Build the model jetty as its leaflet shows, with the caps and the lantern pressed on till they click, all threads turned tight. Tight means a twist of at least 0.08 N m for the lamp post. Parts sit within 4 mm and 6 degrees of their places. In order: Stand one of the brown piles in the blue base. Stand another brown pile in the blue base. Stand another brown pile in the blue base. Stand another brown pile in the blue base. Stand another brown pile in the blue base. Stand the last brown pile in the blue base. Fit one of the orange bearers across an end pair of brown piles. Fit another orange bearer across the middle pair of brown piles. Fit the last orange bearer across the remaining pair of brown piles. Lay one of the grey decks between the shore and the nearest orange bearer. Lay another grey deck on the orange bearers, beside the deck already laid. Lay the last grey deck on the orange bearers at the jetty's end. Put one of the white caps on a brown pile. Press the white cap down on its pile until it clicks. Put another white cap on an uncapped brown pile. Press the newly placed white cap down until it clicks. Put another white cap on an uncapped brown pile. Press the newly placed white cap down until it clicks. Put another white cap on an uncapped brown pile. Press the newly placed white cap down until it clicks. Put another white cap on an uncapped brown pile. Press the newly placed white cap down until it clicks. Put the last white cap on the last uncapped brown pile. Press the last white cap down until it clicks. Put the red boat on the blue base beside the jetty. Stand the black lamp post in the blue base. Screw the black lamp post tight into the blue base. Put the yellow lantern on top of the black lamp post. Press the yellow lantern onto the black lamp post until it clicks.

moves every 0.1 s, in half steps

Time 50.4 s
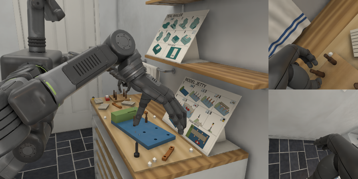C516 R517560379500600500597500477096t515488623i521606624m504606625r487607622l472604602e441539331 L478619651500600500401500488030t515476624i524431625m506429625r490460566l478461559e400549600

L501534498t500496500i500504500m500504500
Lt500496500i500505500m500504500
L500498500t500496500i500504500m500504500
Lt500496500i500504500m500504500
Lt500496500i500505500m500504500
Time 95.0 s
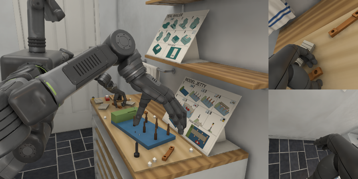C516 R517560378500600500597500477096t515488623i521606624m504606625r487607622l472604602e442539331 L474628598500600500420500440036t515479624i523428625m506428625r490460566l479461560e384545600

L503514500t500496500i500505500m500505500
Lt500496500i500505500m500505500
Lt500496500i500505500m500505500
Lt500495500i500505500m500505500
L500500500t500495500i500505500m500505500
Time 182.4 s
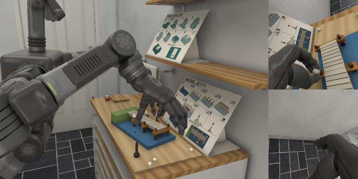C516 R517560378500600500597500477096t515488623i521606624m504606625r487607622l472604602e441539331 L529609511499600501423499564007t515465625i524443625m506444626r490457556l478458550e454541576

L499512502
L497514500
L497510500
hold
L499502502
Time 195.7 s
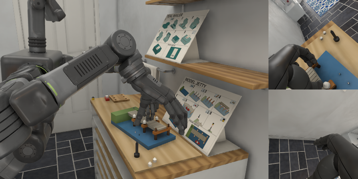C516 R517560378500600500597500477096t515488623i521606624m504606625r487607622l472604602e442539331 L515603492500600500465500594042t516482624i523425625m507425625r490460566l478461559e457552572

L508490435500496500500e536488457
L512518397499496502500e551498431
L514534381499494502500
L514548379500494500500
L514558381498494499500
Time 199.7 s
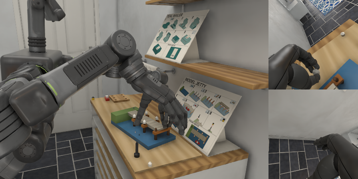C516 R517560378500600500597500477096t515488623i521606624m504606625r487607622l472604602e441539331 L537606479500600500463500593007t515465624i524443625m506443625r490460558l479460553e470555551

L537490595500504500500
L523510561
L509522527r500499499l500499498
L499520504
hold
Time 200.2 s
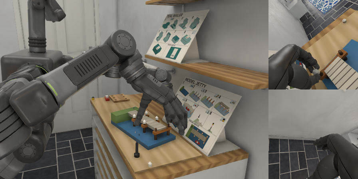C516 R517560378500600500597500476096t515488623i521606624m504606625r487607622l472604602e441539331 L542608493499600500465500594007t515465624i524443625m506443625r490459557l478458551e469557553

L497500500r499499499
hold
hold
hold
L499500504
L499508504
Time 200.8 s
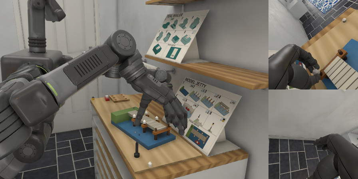C516 R517560378500600500597500477096t515488623i521606624m504606625r487607622l472604602e442539331 L542608493500600500465500594007t515465624i524443625m506443625r490458556l478458550e469557553

L498514503
L497514500498502499500
L497512500
hold
hold
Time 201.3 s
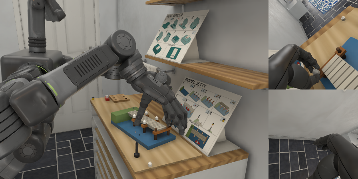C516 R517560378500600500597500477096t515488623i521606624m504606625r487607622l472604602e442539331 L542611493500600499465501594007t515465624i524443625m506443625r490458556l478458550e469559553

hold
L499498502t500493498i499504499m500504498
Lt500501500i500501500m500501500
Li500499500m500499500
Lt500501500i500498500m500498500
Lt500501500i500497500m500497500
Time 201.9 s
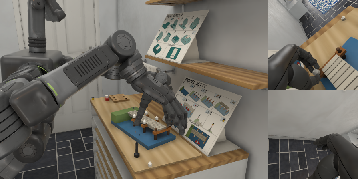C516 R517560378500600500597500477096t515488623i521606624m504606625r487607622l472604602e442539331 L542611493500600500465500594011t515468624i524441626m506442625r490458556l478458550e469559553

L499494502t500502500i500497500m500497500
L499472502t500509500i500490500m500489500r500500503l500501503
L498452499t500514500i500485500m500485500r500501504
L501458488i500486500m500486500r500503504l501502506
L507480475t500507500i500492500r500501505l500501503
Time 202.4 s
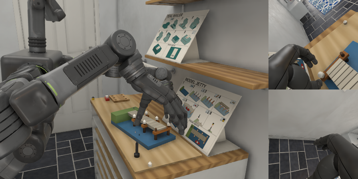C516 R517560378500600500597500477096t515488623i521606624m504606625r487607622l472604602e442539331 L543605491500600500465500594040t515481624i524426626m506426625r490460560l478460555e469556553

L511496466502500501500l501502504
L511502466r500500504l501501503
L506506479
L501510493r500500502l500500502
L498518503r500500502
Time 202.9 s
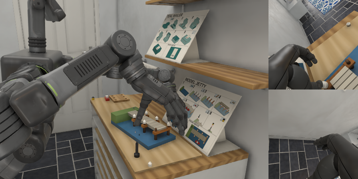C516 R517560378500600500597500477096t515488623i521606624m504606625r487607622l472604602e442539331 L545607486499600500465499594042t515482624i524425626m506424625r490460565l479461559e472556546

L496526502l500500501e498508499
L497530500
L498536503
L498536503500500500500
L498532506t502501501
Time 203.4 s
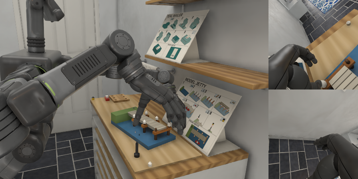C516 R517560378500600500597500477096t515488623i521606624m504606625r487607622l472604602e442539331 L545608485501600501465499594041t513481623i524425626m506424625r490460566l479461560e472556545

L498518506
L498502506t503502502
L499484504
L498470503
L496470502
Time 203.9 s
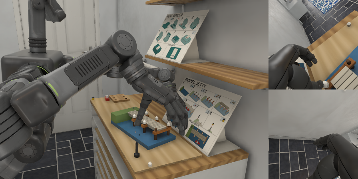C516 R518560378500600500597500477096t515488623i521606624m504606625r487607622l472604602e442539331 L545606486500600501465499594043t516482625i524425626m506424625r490460566l479461560e472555546

L496482502t500500499
Lt499499499
hold
hold
L497484500
L492472494
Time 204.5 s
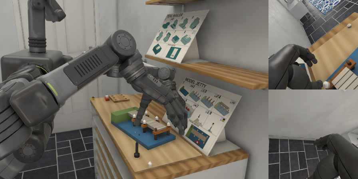C516 R517560378500600500597500477096t515488623i521606624m504606625r487607622l472604602e442539331 L545603486500600500465499594042t515482624i524425626m506424625r490460566l479461560e472554547

L476474466500498500500
L458492434500496500500e501490498
L445512408500496500500e503498490
L439524399500496500500e505504481
L436536397499496502500e508510473
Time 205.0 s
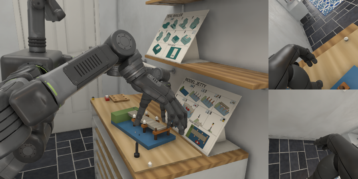C516 R517560378500600500597500477096t515488623i521606624m504606625r487607622l472604602e441539331 L537602472500600501463499593042t515482624i524425626m506424625r490460566l479461560e473553546

L438544401498494499500e510510467
L438552404498494499500
L441554406
L445558414499496502500
L452554422500496500500
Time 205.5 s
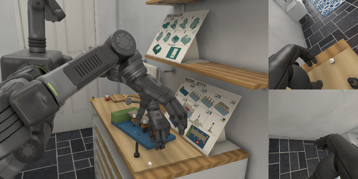C516 R517560378500600500597500477096t515488623i521606624m504606625r487607622l472604602e442539331 L521615446500600500459500591042t515482624i524425626m506424625r490460566l479461560e475557535

L463544443
L476526463498498499500
L487512485
L494502495
hold
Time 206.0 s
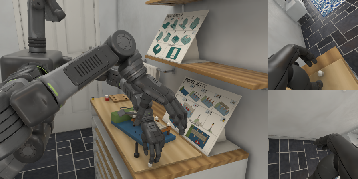C516 R517560378500600500597500477096t515488623i521606624m504606625r487607622l472604602e442539331 L516622437500600500457500590042t515482624i524425626m506424625r490460566l479461560e475561529

hold
hold
L500514500t500495500i500506500m500505500
L500528500
L499534502i500506500m500505500
L499528502t500496500i500506500m500505500e497510490
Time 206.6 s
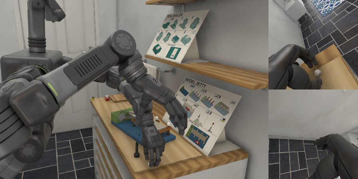C516 R517560378500600500597500477096t515488623i521606624m504606625r487607622l472604602e442539331 L516628436500600500458500591032t515477624i524431626m506429625r490460566l479461560e475563528

L499516502t500496500i500506500m500505500
Li500506500m500505500
Lt500496500i500506500m500505500
Lt500496500i500506500m500505500
Lt500496500i500506500m500505500
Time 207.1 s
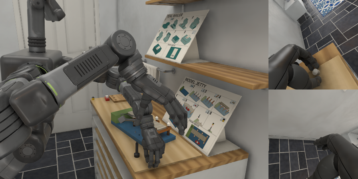C516 R517560378500600500597500477096t515488623i521606624m504606625r487607622l472604602e442539331 L516629436500600500458500591019t515472624i524439626m506436626r490460566l479461560e474564528

Lt500496500i500506500m500506500
Lt500496500i500506500m500506500
L499498502t500495500i500507500m500506500
Lt499500500m500506499
L499496502t500494498i499504498m500503498r500500499
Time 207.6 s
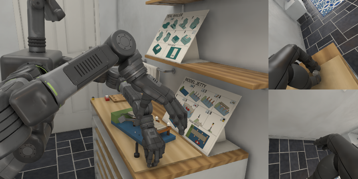C516 R517560378500600500597500477096t515488623i521606624m504606625r487607622l472604602e442539331 L516629436500600500457500591009t515470625i525447626m506444626r490460566l479461560e474564528

L498482503t501488496i498505497m500504497r500500497l501499498
L500464510t502481494i498505497m499505497
L506444538500502500500m499506497r500500497l501500497
L513430571500504500500t501486496r500500497l501500497
L519426599500506500500t501490497
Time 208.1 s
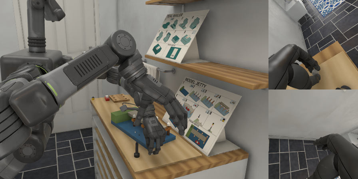C516 R517560378500600500597500477096t515488623i521606624m504606625r487607622l472604602e442539331 L518618445500600500459500591006t516466624i524447625m506443625r490460562l479461556e474559535

L522428611500506500500t501489497r500500497l500500498
L524436618502506501500t501487496i498507497m500508497r500500497l500500498e479468582
L522446618502506501500t501485495i498508497m500508496l500500498e475472574
L523460617500506500500r500499497l500499498e471484569
L521474610500506500500l500499498e470498558
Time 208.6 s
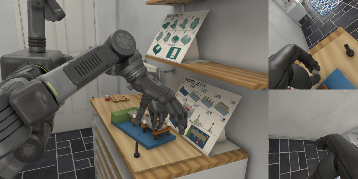C516 R517560378500600500597500477096t515488623i521606624m504606625r487607622l472604602e442539331 L524605474500600500464500593006t516467624i524448625m506443625r490460558l479460553e469552555

L514504577e481508534
L506522535
L498524506r500499499l500499499
hold
L497500500
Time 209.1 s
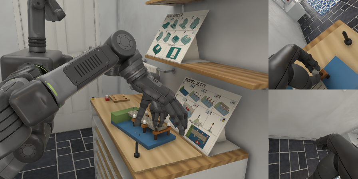C516 R517560378500600500597500476096t515488623i521606624m504606625r487607622l472604602e441539331 L526608481500600500465500594006t516466624i524448625m506443625r490459557l478459551e466555560

Lr499499499
hold
L497498500500502500500
L496500499502502501500
L495500496
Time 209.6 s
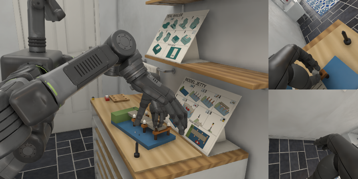C516 R517560378500600500597500477096t515488623i521606624m504606625r487607622l472604602e442539331 L525609481499600501466499594006t516466624i524448625m506443625r490458556l478458551e466555559

L496502499
L497506500
L499510502
L499510502
L497510500
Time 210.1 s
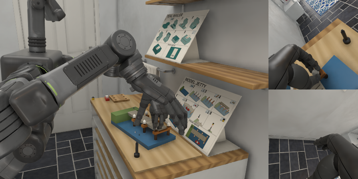C516 R517560378500600500597500477096t515488623i521606624m504606625r487607622l472604602e442539331 L525611480499600501466499594006t516466624i524448625m506443625r490458556l478458551e466556559

L497506500
hold
hold
Lt500489497i498505498m500506498r500499500
Lt500496499i499502499m500502499
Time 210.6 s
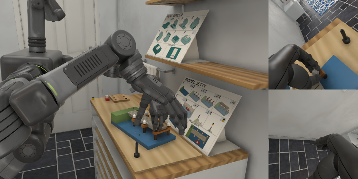C516 R517560378500600500597500477096t515488623i521606624m504606625r487607622l472604602e442539331 L525611480499600501466499594006t516467624i524448625m506443625r490458556l478458551e466556559

Lt500501500i500499500m500499500r500501500
Lt500501500i500499500m500499500r500501500
Lt500502500i500498500m500498500
L498494503t500502500i500498500m500498500
L498472503t500506500i500493500m500494500r500500501l500501501
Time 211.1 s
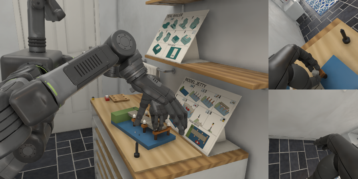C516 R517560378500600500597500477096t515488623i521606624m504606625r487607622l472604602e442539331 L525611480499600501466498594012t515470624i524445625m506440625r490458556l478459551e466556559

L500450500t500510500i500484500m500489500r500502503l501502503
L504456488t500514500i500481500m500485500r500501506l501502505
L508480476498500499500t500509500r500501504
L512498469t500504500r500500503
L513504470r500500502l500500502e515498471
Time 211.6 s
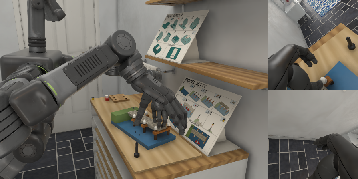C516 R517560378500600500597500477096t515488623i521606624m504606625r487607622l472604602e441539331 L527605476500600501465499594042t515482624i524425626m506425625r490460562l479461556e468553556

L506506479r500500502
L502508494r500500502l500500502
L497518500r500500502
L498528503r500500502l501500502
L498530503r500500502
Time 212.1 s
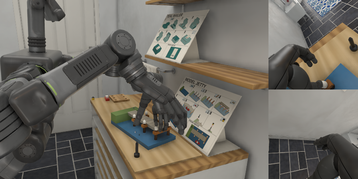C516 R517560378500600500597500477096t515488623i521606624m504606625r487607622l472604602e442539331 L528607474500600501465500594042t515482624i524425626m506425625r490460565l479461559e469554553

L498536503
L498534503499500502500
L496532505t501500501
L498518506
L498502506t502500502
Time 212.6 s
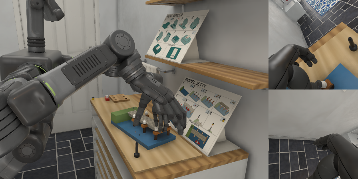C516 R517560378500600500597500477096t515488623i521606624m504606625r487607622l472604602e441539331 L528608473500600502465498594042t514481624i524425626m506425625r490460566l479461559e470554552

L498484506t503500502
L499470504
L498470503
Lt500500499
Lt499500499
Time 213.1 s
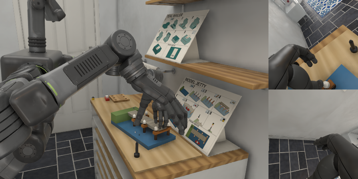C516 R517560378500600500597500477096t515488623i521606624m504606625r487607622l472604602e442539331 L528604474500600500465500594042t516481625i524425626m506425625r490460566l479461559e469553554

hold
L499498502
L499488502t499504500i500496500m500496500
L496472505500498500500e501478506
L485466529501486498500
L465478567501466498500
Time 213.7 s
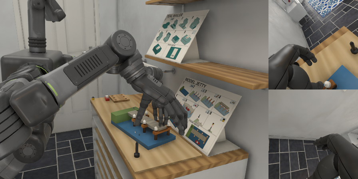C516 R517560378500600500597500476096t515488623i521606624m504606625r487607622l472604602e442539331 L528600475500600501462499593049t515485625i524421625m506421625r490460566l479461559e468550556

L448490602500450497500t500501500
L440498618501442496500
L438502622502438497500
L438504622501436498500e408482588
L439504620503436500500
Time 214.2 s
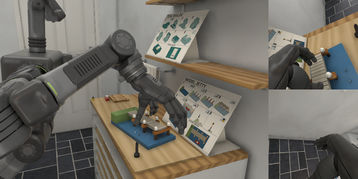C516 R517560378500600500597500477096t515488623i521606624m504606625r487607622l472604602e442539331 L514600503502600502424500565050t515485625i524421625m506421625r490460566l479461559e449545581

L440504623503436500500
L438506624503436500500
L440508623503436500500
L440508623504436501500
L440510623504436501500e406496533
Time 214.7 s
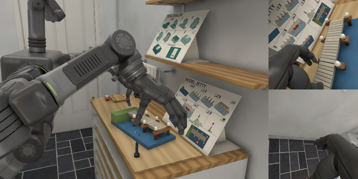C516 R517560378500600500597500477096t515488623i521606624m504606625r487607622l472604602e442539331 L499601533501600505401500515050t515485625i524421625m506421625r490460566l479461559e424546596

L441510621504438501500
L441512624506436502500
L441514624505436504500
L442514622503438502500
L441516624503438502500
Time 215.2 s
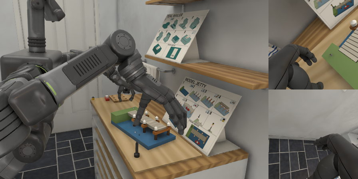C516 R517560378500600500597500477096t515488623i521606624m504606625r487607622l472604602e441539331 L486604560497600508405500468050t515485625i524421625m506421625r490460566l479461559e402545600

L441518624505436504500
L442518622505436504500
L444518621505438504500
L442520622503438502500
L443520625503438502500
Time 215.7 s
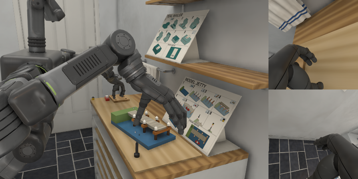C516 R517560378500600500597500477096t515488623i521606624m504606625r487607622l472604602e441539331 L470609594491599507440500420050t515485625i524421625m506421625r490460566l479461559e387544600

L442522622502438504500
L444522621502438504500
L444524621502438504500
L442524622502438504500
L444522621502440504500
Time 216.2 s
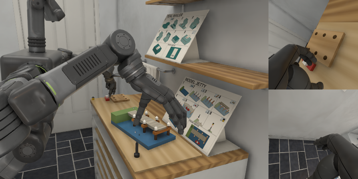C516 R517560378500600500597500477096t515488623i521606624m504606625r487607622l472604602e441539331 L455615624485599501489499401050t515485625i524421625m506421625r490460566l479461559e383543600

L447522613502442504500
L455518597500450503500
L468514567500466503500
L483506538500480503500
hold
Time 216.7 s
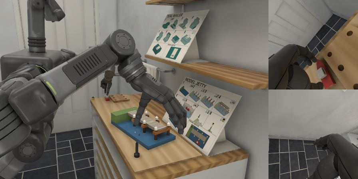C516 R517559379500600500597500477096t515488623i521606624m504606625r487607622l472604602e441539331 L445619645483598495526499403050t515485625i524421625m506421625r490460566l479461559e388545600

hold
hold
hold
L500498500
L501506498t500495500i500505500m500505500
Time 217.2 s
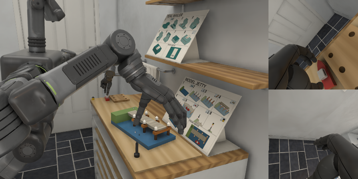C516 R517559379500600500597500477096t515488623i521606624m504606625r487607622l472604602e441539331 L445619645483598495526500404050t515485625i524421625m506421625r490460566l479461559e388545600

L501520496501500498500
L501530493t500495500i500505500m500505500
L499528494t500495500i499506500m500505500
L500518497t500496500i500506500m500505500
Lt500496500i500506500m500505500
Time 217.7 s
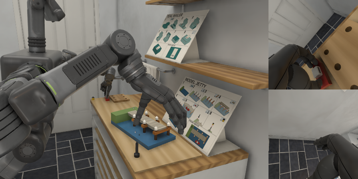C516 R517559379500600500597500477096t515488623i521606624m504606625r487607622l472604602e441539331 L445625644484599496526500404035t515479625i524429626m506428625r490460566l479461559e389546600

L503502500t500496500i500506500m500505500
Lt500495500i500506500m500505500
L501502498t500495500i500506500m500505500
Lt500495500i500506500m500505500
Lt500499500i500501500m500505500
